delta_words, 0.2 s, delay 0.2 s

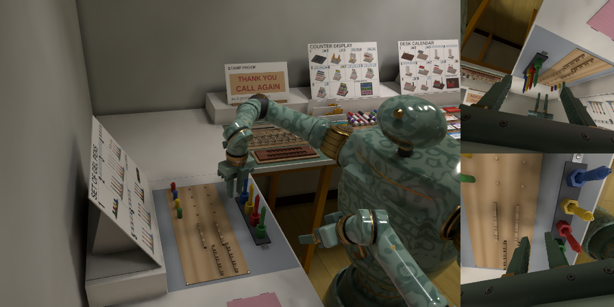R 54 759 990, 1 100 -1, 81 0 59, 25. L 266 704 750, -34 71 62, -88 0 -48, 80. Base. Camera 901, 3 53 85, 100 -5 0

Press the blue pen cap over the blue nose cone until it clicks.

R left 91 down 28 away 53 ccw 30 tipleft 1 L right 0
